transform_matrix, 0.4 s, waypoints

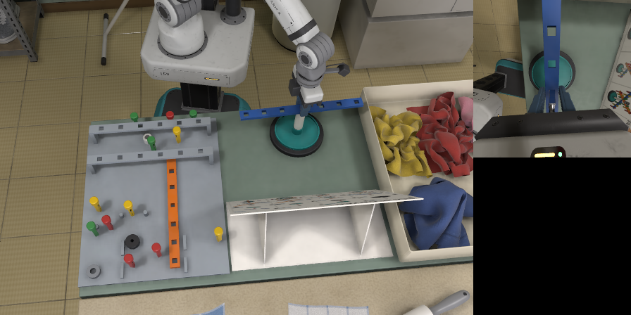R 358 399 138, 0 -1 -100, 94 35 0, 27. Camera 1157 313 1208, -50 -6 -87, -13 99 1
matrix: -0.350 0.937 0.001 0.358 0.937 0.350 -0.011 0.399 -0.011 -0.003 -1.000 0.138; gripper: 0.027

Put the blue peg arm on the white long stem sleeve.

matrix: -0.181 0.983 0.003 0.358 0.983 0.181 -0.013 0.399 -0.013 0.001 -1.000 0.138; gripper: 0.016
